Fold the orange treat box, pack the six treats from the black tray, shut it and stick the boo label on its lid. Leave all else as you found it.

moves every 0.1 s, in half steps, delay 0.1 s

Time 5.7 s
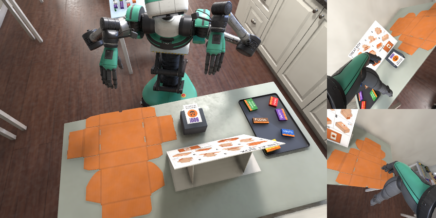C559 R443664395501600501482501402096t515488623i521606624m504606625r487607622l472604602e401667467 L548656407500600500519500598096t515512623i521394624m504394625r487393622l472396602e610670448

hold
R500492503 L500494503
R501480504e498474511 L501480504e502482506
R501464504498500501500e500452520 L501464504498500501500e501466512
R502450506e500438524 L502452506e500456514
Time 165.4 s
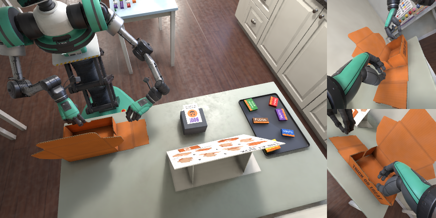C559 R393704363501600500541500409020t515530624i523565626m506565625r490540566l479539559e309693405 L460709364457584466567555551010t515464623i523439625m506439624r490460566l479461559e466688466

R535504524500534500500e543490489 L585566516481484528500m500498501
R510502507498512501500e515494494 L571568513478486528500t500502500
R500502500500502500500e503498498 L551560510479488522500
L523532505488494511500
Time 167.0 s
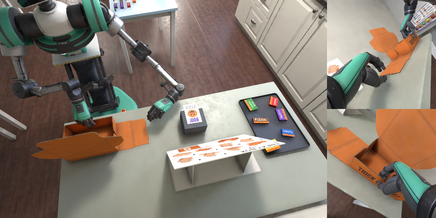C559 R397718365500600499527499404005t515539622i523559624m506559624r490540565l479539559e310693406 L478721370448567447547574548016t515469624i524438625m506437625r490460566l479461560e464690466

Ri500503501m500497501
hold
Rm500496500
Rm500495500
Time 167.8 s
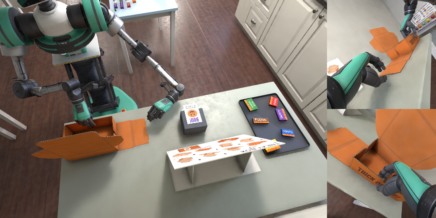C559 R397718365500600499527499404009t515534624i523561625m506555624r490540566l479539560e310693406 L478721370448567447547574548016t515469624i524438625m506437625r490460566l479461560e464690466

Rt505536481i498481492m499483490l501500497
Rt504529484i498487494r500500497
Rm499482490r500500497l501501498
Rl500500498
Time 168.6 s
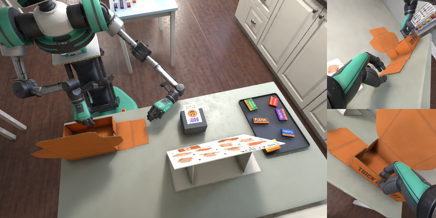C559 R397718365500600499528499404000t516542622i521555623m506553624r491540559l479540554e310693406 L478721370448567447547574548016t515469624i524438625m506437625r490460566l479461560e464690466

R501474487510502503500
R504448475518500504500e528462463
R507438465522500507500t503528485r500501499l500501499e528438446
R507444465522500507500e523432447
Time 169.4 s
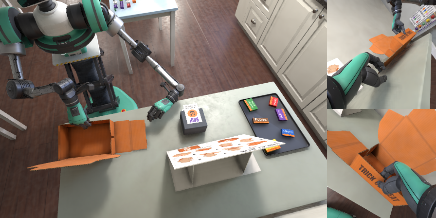C559 R399705358495599515527516405000t516542621i521555623m506552624r490542556l478542551e317680395 L478721370448567447547574548016t515469624i524438625m506437625r490460566l479461560e464690466

R500500500
hold
L497500500
L478502496
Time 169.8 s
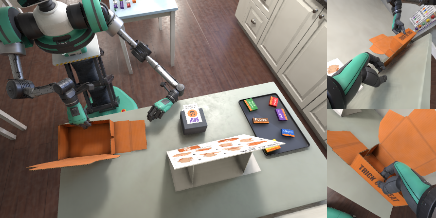C559 R399705358495599516527516405000t516542621i521555623m506552624r490542556l478542551e317680395 L477721370448567447547574548016t515469624i524438625m506437625r490460566l479461560e464690466

Rt502527485r500501499 L458506493
L447508491
R500502503 L451506490
R497520517490492497500 L467504494
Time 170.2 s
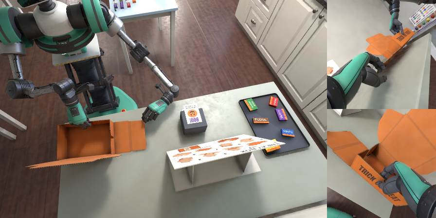C559 R399705358495599516527516405000t516542622i521555623m505552624r490543555l478542551e316680395 L468723368448567447547574548014t515469624i524438625m506441624r490460566l479461560e460695469

R495542531483484493500
R496554535480486492500 Lm501495502
R498554531483490493500
R499544523488494494500 Lm501494502
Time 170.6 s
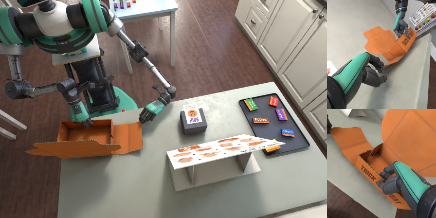C559 R397716363499600502536502407000t516542622i521556623m505551623r490543555l478542551e307687400 L467723368448567447547574548015t515469624i524439625m506440624r490460566l479461560e459696470

R499534516492498496500 Li500499500m501494502
R504528512t501528485
R503528510 Lm501494502
R504528509t504529483m499486492
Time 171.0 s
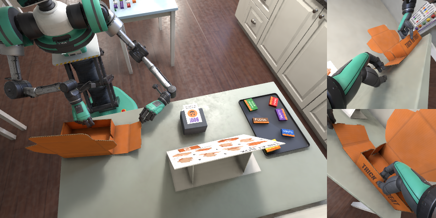C559 R397719365501600497536496407000t516542622i521555623m505551623r490543555l478542551e305689402 L467722368448567446547574548015t515469624i523438625m506439625r490460566l479461560e459695470

Li500499501m501494503
hold
hold
hold
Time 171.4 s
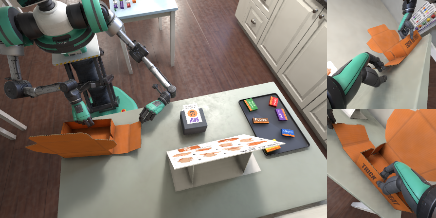C559 R396719365501600496536496407000t517542621i521555623m507551623r490543555l478542551e305689402 L467722368448567446547575548016t515469624i523438626m506438626r490460566l479461560e459695470

L491490494500502503500
L485476493498504504500t500502501i500498500m501493502e504496502
L481470491497508502500e506494498
L480470490497512502500t500502500i500496500m500492501
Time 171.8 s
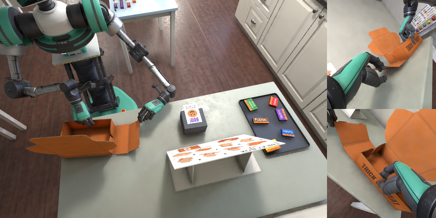C559 R396719365501600496536496407000t517542621i521555623m507551623r490543555l478542551e305689402 L464718368446565447546576545019t515470625i523437626m507435626r490460566l479461560e460695470

L478468486498514504500t500503500i500495500m500491501
L477468485500518503500t500501500i500498500m500494500
L476472480502518499500t500505500i500493500m500491500
L475476476503518498500i500494500m500493499
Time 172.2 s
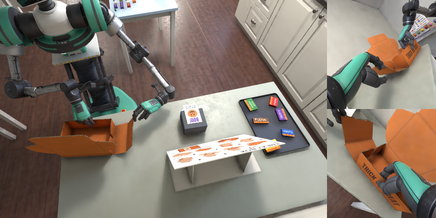C559 R397719365501600497536496407000t517542621i521556623m507551623r490543555l478542551e305689402 L460711366440563452550577539026t515472625i524434625m507429626r490460566l479461560e460694466

L475480471504518495500i500494500
L477484472505516494500t500502500i500496500m500498500
L487492482504510495500m500501500
L497498492m500505500
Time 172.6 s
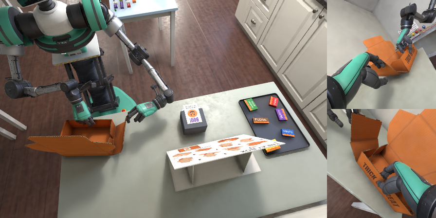C559 R397719365502600497537496407000t518542621i521556623m507551623r490543555l478542551e305689402 L454707361436567461557575535036t515476625i523428625m507423626r490460566l479461560e461689458

L500500497m500506500
hold
Li501500501
R500526503 L498500497t500503500i501497501m500498500
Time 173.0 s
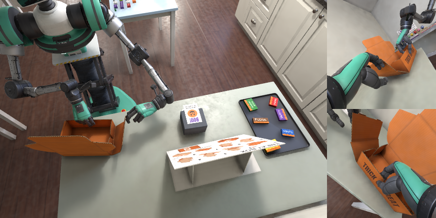C559 R397719365502600497537496407000t518542621i521556623m507551623r490543555l478542551e305689402 L454707361437567461558574534033t515477625i524428625m507429626r490460566l479461560e461689457

R500530503 L485494493504510495500i501497500
R499536506 L469486488506520491500
L463480482506522488500t500505500i500494500m500495500
L462482481508522484500t500502500i500496500m500498500
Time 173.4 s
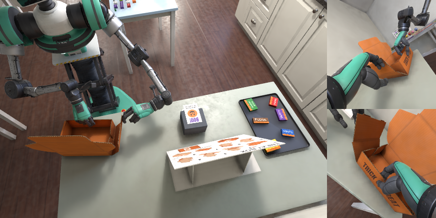C559 R397720365502600496536496407000t519543621i521556623m507551623r490543555l478542551e305689402 L449705360436571469564571530038t515479625i524427625m507427626r490460566l479461560e461687453

L462484481509522481500t500507500i499490500m500494500
L460486479508522480500i499490499m500495499
L460488479507520478500i499490499
L458492479505518477500t501501500i500495500m500499500
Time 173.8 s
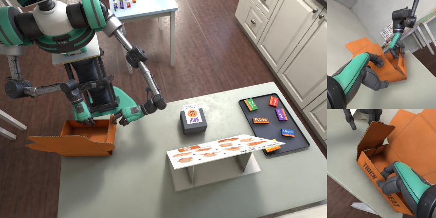C559 R397720365502600496537496407000t519543621i521556623m507551623r490543555l478542551e305690402 L440701356445582485579557521053t514486625i523416625m507420625r490460566l479461560e459680442

L456498480504518478500t501503500i500495500m500497500
L456502480505516479500
L459506480503514480500t500503500
L461508484502514482500i501498500
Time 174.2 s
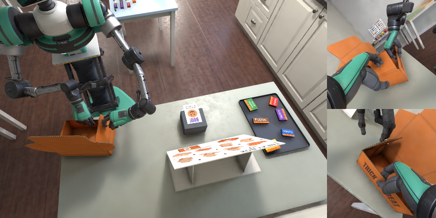C559 R397720365502600496537496407000t519543621i521556623m507551623r490543555l478542551e305690402 L432701353456590493589544513058t515489625i523414625m507417625r490460566l479461560e457676436

L475506489502508489500i501499500
hold
Li500499501
L500504497500500500500
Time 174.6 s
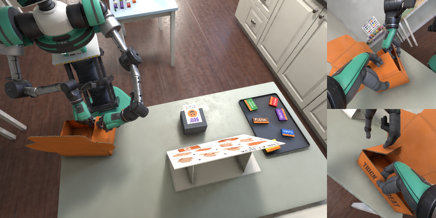C559 R397720365502600496537496407000t519543621i521556623m507551623r490543555l478542551e305690402 L427702351462593496592538509059t515490625i524415625m507417625r490460566l479461560e454674432

L499506496500500497500
L492514489501504492500i500499500
L484522482500510486500
L484528477500510483500i499501500
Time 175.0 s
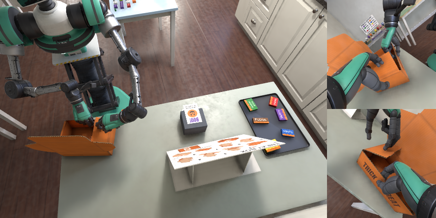C559 R397720365502600496537496407000t519543621i521556623m507551623r490543555l478542551e305690402 L426703350466594497594534507059t515490625i524415626m507417625r490460566l479461560e453673431

L487530478502510479500
L492532479500508473500
L498532480500506468500i500501500
L503528480499504464500i500501500m499500501
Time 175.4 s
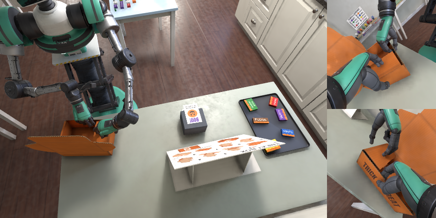C559 R397720365502600496537496407000t519543621i521556623m507551623r490543555l478542551e305690402 L424711346486599500599514500059t515490625i523416626m507416625r490460566l479461560e446667424

L507522483499502464500
L506514488500500476500
hold
hold
